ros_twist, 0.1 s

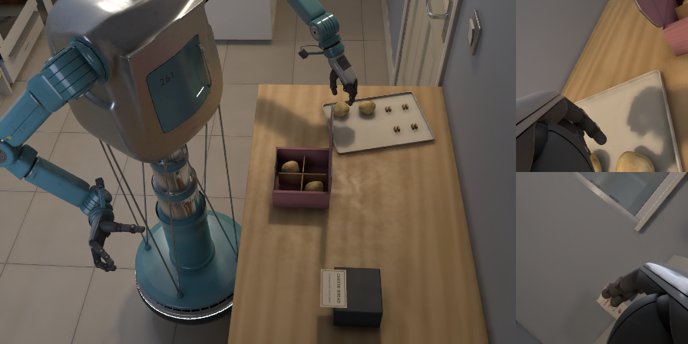R 223 -376 137, 98 12 15, 11 -99 8, 96, tips 15 -12 123, 21 106 124, 4 106 125. L 372 420 75, 0 0 -100, -97 24 0, 33, tips 15 -14 124, 16 -79 125, 6 -44 74. Base. Camera 987 -801 1309, -41 51 -76, 82 57 -5

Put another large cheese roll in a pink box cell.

right_twist: {linear: {x: 0.000, y: 0.000, z: 0.000}, angular: {x: 0.00, y: 0.00, z: 0.00}}
right_gripper: {position: 0.096}
right_thumb: {thumb_x: 0.000, thumb_y: 0.000, thumb_z: 0.000}
right_index: {index_x: 0.000, index_y: 0.000, index_z: 0.000}
right_middle: {middle_x: 0.000, middle_y: 0.000, middle_z: 0.000}
left_twist: {linear: {x: 0.001, y: 0.003, z: 0.003}, angular: {x: 0.00, y: 0.00, z: 0.00}}
left_gripper: {position: 0.033}
left_thumb: {thumb_x: 0.000, thumb_y: 0.000, thumb_z: 0.000}
left_index: {index_x: 0.000, index_y: 0.000, index_z: 0.000}
left_middle: {middle_x: 0.000, middle_y: 0.000, middle_z: 0.000}
cmd_vel: {linear: {x: 0.000, y: 0.000}, angular: {z: 0.00}}
